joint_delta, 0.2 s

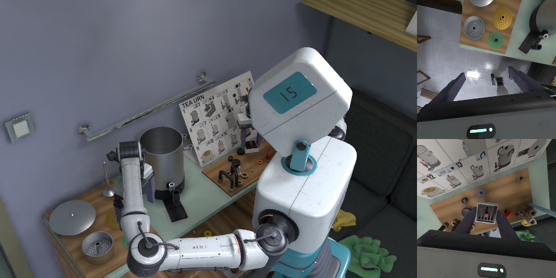R joints 93 78 -108 102 -93 76 -109, 407 -445 93, 0 -1 -100, -73 -68 0, 57. L joints 103 46 -86 94 -80 103 -130, 478 240 291, 0 0 -100, 0 -100 0, 128. Torso joints 363. Base. Camera -160 923 1384, 37 -66 -65, -86 -51 1

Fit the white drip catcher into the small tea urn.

R549464482576510528581489 L501500502499501502499500 T498 B500500500
